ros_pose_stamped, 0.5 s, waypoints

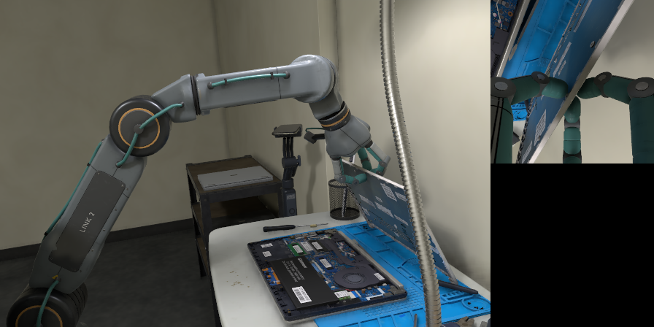R 514 -476 188, 48 -24 -84, 59 -62 52, 9, tips 0 -14 133, 11 6 133, -10 6 133. Camera -351 -745 442, 81 54 -23, 53 -84 -9
pose: {position: {x: 0.5142, y: -0.4765, z: 0.1882}, orientation: {x: 0.882, y: 0.378, z: 0.182, w: 0.217}}
gripper: {position: 0.0095}
thumb: {thumb_x: 0.0000, thumb_y: -0.0137, thumb_z: 0.1331}
index: {index_x: 0.0109, index_y: 0.0062, index_z: 0.1329}
middle: {middle_x: -0.0104, middle_y: 0.0059, middle_z: 0.1332}

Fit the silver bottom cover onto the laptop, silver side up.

pose: {position: {x: 0.5140, y: -0.4767, z: 0.1881}, orientation: {x: 0.882, y: 0.378, z: 0.182, w: 0.217}}
gripper: {position: 0.0003}
thumb: {thumb_x: 0.0000, thumb_y: 0.0034, thumb_z: 0.1227}
index: {index_x: -0.0098, index_y: -0.0058, index_z: 0.1165}
middle: {middle_x: 0.0111, middle_y: -0.0069, middle_z: 0.1159}
